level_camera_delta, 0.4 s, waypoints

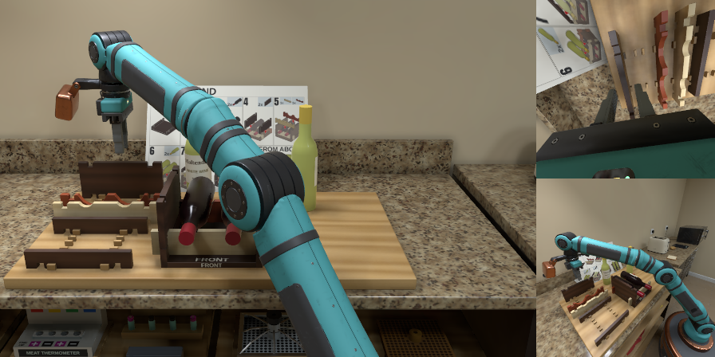R -349 400 1265, 0 100 -1, 2 -1 -100, 32. Camera 1450, 0 36 93, 100 0 0

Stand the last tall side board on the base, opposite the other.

R499569502501502500500
